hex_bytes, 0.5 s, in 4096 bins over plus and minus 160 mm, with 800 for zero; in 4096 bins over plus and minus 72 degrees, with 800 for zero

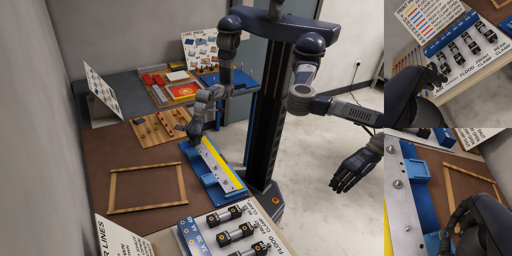R 21 910 1082, -1 100 0, -37 0 -93, 7, tips 18 31 107, 18 61 108, 6 44 63, -10 43 57, -22 42 51. L 530 740 676, 0 100 0, 91 0 42, 96, tips 15 12 123, 21 -106 124, 4 -106 125, -13 -107 122, -28 -104 102. Base. Camera 1014, -1 60 80, 100 1 0

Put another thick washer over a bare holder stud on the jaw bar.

A1A808A15804800801FFF8008008008008008008008008008008008008008008007FC801802800800800000800800800800800800800800800800800800800800800800800800
